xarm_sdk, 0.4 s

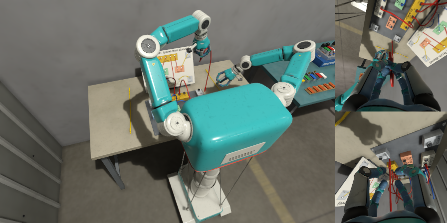R 434 -221 190, 24 51 -83, -39 83 40, 30, tips 0 -23 122, 21 0 122, 0 21 122, -21 0 122. L 405 -25 471, 12 -24 -96, 36 92 -18, 1, tips 0 1 120, 6 0 123, 0 -13 121, -12 0 121. Base. Camera -358 424 1075, 58 -20 -79, -31 -95 1
right.set_servo_cartesian([433.8, -220.5, 190.4, 154.2, 23.4, -165.4])
right.set_gripper_position(205)
right.move_thumb(0.0, -23.1, 122.0)
right.move_index(21.1, 0.0, 121.8)
right.move_middle(0.0, 20.8, 121.9)
right.move_ring(-20.7, 0.0, 121.7)
left.set_servo_cartesian([405.2, -25.4, 470.8, -169.3, 11.0, 160.9])
left.set_gripper_position(5)
left.move_thumb(0.0, 1.4, 119.9)
left.move_index(6.4, 0.0, 122.7)
left.move_middle(0.0, -12.7, 120.8)
left.move_ring(-11.7, 0.0, 120.8)
base.move(0.0, 0.0, 0.0)

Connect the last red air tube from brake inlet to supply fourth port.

right.set_servo_cartesian([460.8, -173.2, 123.7, 154.0, 24.0, -165.9])
right.set_gripper_position(225)
right.move_thumb(0.0, -23.8, 123.1)
right.move_index(23.5, 0.0, 123.0)
right.move_middle(0.0, 23.7, 122.8)
right.move_ring(-23.1, 0.0, 122.7)
left.set_servo_cartesian([404.9, -25.5, 471.0, -169.3, 11.1, 160.9])
left.set_gripper_position(0)
left.move_thumb(0.0, -12.6, 109.7)
left.move_index(-21.8, 0.0, 100.4)
left.move_middle(0.0, 10.5, 104.7)
left.move_ring(11.4, 0.0, 104.7)
base.move(-0.1, 0.0, 0.0)
